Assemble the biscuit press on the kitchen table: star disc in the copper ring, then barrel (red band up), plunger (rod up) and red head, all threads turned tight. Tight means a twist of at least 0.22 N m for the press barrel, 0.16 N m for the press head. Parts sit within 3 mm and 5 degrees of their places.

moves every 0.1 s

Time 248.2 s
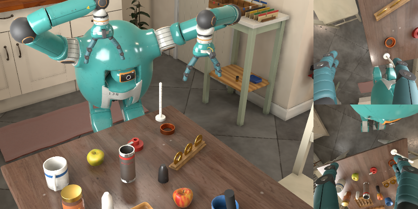C531 R443654596501600500595499532126t500425646i512574647m488574647e376615568 L543671590500600500405500467126t500575645i512426647m488426647e578628654

hold
B500499503
B500497512
B500493525
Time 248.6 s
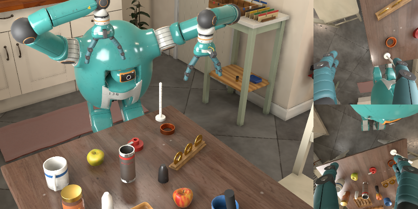C531 R444654596501600500594499534126t500425646i512574647m488574647e377615567 L545671592500600500406500465126t500575645i512426647m488426647e578628655

B499489537
B499486548
B500484557
B500482564
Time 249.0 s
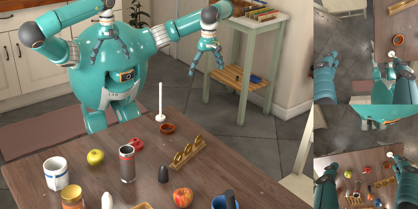C531 R449654595501600500589499546126t500425646i512574647m488574647e387615557 L549671605500600500412500453126t500575645i512426647m488426647e573628673

B500480571
B500479575
B500479576
B500479575
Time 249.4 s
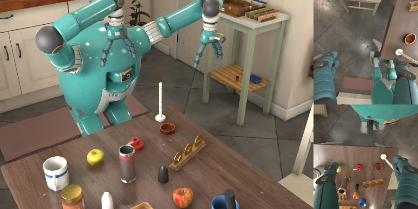C531 R458654595501600500574499567126t500425646i512574647m488574647e406615544 L553671629500600500426500432126t500575645i512426647m488426647e561628699

B500480572
B500481568
B499483561
B499485552
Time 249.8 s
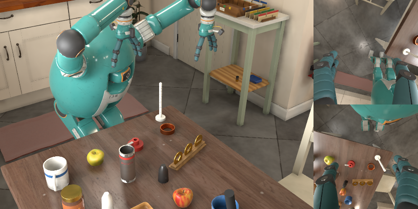C531 R465654597501600500561499579126t500425646i512574647m488574647e425615536 L552671647500600500440500420126t500575645i512426647m488426647e545628720

B500488543
B500491532
B500495520
hold
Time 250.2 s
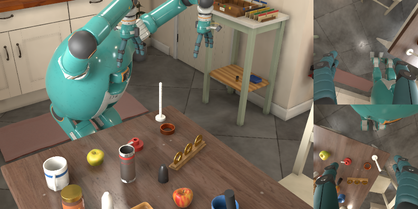C531 R469654598501600500552499585126t500425646i512574647m488574647e436615533 L550671658500600500449500414126t500575645i512426647m488426647e536628729

hold
hold
hold
hold
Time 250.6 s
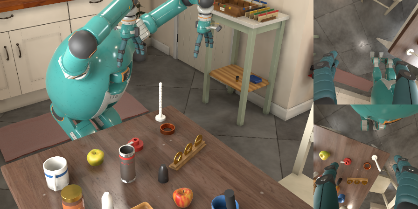C531 R469654598501600500552499585126t500425646i512574647m488574647e436615533 L550671658500600500448500414126t500575645i512426647m488426647e536628729

hold
hold
R509508490500505500500t500508500i500492500m500492500
R519518478500511500500t500512500i500488500m500488500
R527526468500518500500t500511500i500489500m500489500
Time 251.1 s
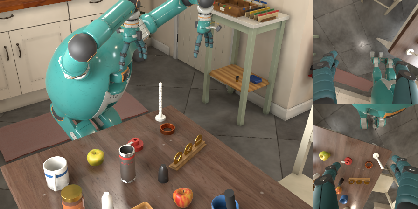C531 R472656595501600500557499582123t500430646i512569647m488569647e435619531 L550671658500600500448500414126t500575645i512426647m488426647e536628729

R532530463500524500500t500509499i500490499m500490499
R534531461500528500500t500507500i500489500m500489500e496516489
R534531461499531500500t500506500i500489500m500489500
R534531461499533500500t500506500i500488500m500488500
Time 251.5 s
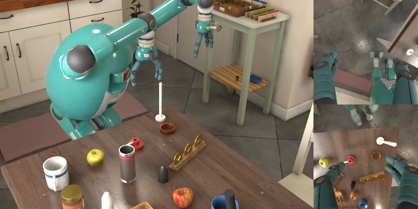C531 R486669579500600501583499555096t500441646i512555647m488555647e435626526 L550671658500600500448500414126t500575645i512426647m488426647e536628729

R534533461499534500500t500507500i500489500m500489500
R534532460499534500500t500507500i500489500m500489500
R535532461499534499500t500508500i500488500m500488500e509512498
R535532461499534499500t500508500i500488500m500488500e512511500
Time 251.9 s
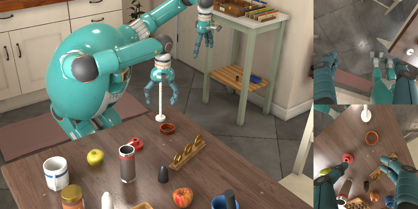C531 R504685560500600500600500500073t500450646i512540647m488540647e438633524 L550671658500600500448500414126t500575645i512426647m488426647e536628729

R535531461499533500500t500509500i500488500m500488500e515513501
R535532461499531500500t500509500i500488500m500488500e520515503
R534531462499528499500t500510500i500488500m500488500
R530527466499523499500t500512500i500489500m500489500
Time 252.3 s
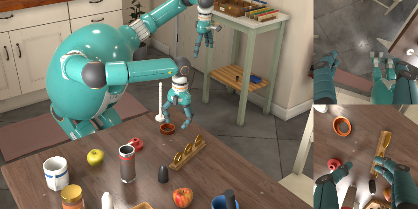C531 R519699543499600500589501455048t500461646i512526647m488526647e447640525 L550671658500600500448500414126t500575645i512426647m488426647e536628729

R526522472499517499500t500512500i500494500m500494500
R518515481499511499500t500513500i500496500m500496500
R511509489500506499500
R506504495t500507498i500493498m500493498
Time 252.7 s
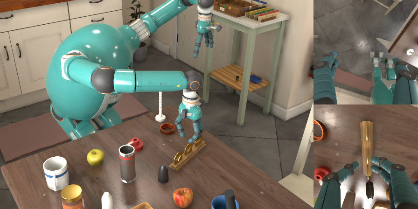C531 R527706534499600500580501439028t500474646i512519647m488519647e453645527 L550671658500600500448500414126t500575645i512426647m488426647e536628729

Rt500504500i500499500m500499500
R500500501499500500500t500507498i500495499m500495499
Rt500514496i500491497m500491497
Rt500501500i500502500m500502500
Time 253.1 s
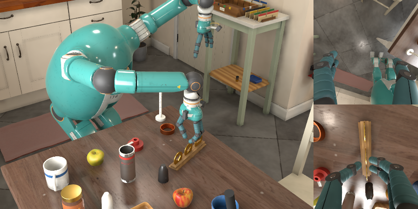C531 R528707533500600500579500439012t500484644i512513646m488513646e453645528 L550671658500600500448500414126t500575645i512426647m488426647e536628729

R500501500
R500509501
R500518501t500500501i500500501m500500501
R500519501t500503500i500497500m500497500e500506499
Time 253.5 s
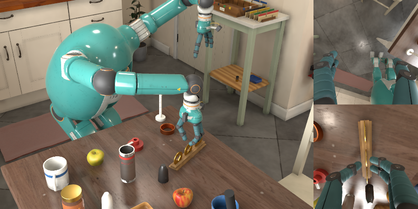C531 R528711534500600500579500439018t500482645i512517646m488517646e454647527 L550671658500600500448500414126t500575645i512426647m488426647e536628729

R500515500t500502500i500498500m500498500e501503500
R500508500t500504499i500497499m500497499
Rt500509497i500493498m500493498
Rt500502500i500499500m500499500
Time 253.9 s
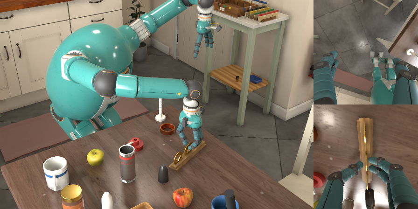C531 R528715534500600500579500439012t500486645i512514646m488514646e454648527 L550671658500600500448500414126t500575645i512426647m488426647e536628729

Rt500504499i500496499m500496499
Rt500500502i500498501m500498501
hold
Rt500502501i500498501m500498501
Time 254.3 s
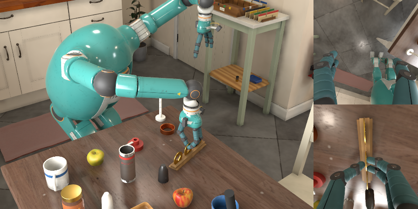C531 R528715534500600500579500439003t500490645i512510646m488510646e454648527 L550671658500600500448500414126t500575645i512426647m488426647e536628729

Rt500504501i500496501m500496501
Rt500504500
Rt500499500i500495500m500495500
Rt500506497i500496498m500496498
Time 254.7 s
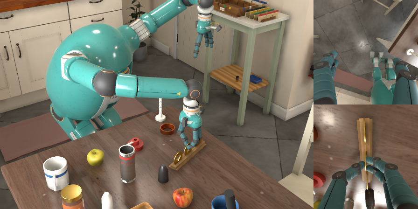C531 R528715534500600500579500439000t500490646i512507647m488507647e454648527 L550671658500600500448500414126t500575645i512426647m488426647e536628729

Rt500512494i500492496m500492496
Rt500517491i500490494m500490494
hold
R500498500t500516492i500488494m500489494
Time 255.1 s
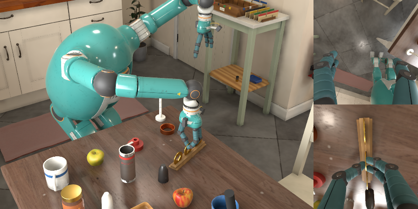C531 R528715534500600500579500439000t500493645i512507646m488507646e454648527 L550671658500600500448500414126t500575645i512426647m488426647e536628729

R500488500501501500500i500488495
R499478502502502500500t500515493m500488495
R495477513508506503500
R489481526515512506500
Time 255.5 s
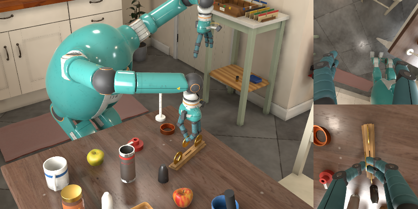C531 R527708536498600505576505435000t500493645i512507646m488507646e453646527 L550671658500600500448500414126t500575645i512426647m488426647e536628729

R483487538523518511500
R478494545529522516500e497509496
R477501548531523520500
R478506546529522522500
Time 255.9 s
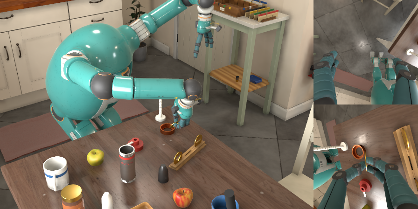C531 R516704558482584551543553427000t500493645i512507646m488507646e452650526 L550671658500600500448500414126t500575645i512426647m488426647e536628729

R481512538523516519500
R486516528516510514500
R493516516509505508500
R497514506503502503500
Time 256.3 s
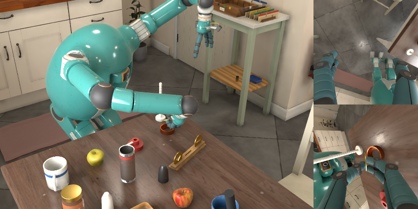C531 R511710569476568569522573435000t500493645i512507646m488507646e451659524 L550671658500600500448500414126t500575645i512426647m488426647e536628729

R500508501
R500503499
hold
hold
R500508502
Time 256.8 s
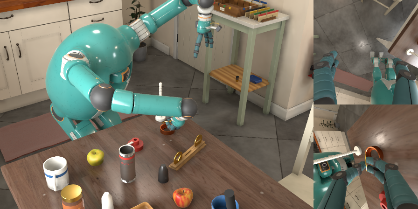C531 R511712569476568569522573435000t500493645i512507646m488507646e451660523 L550671658500600500448500414126t500575645i512426647m488426647e536628729

R499515504
R498516505
R498513505e500503500
R499509504e499502500
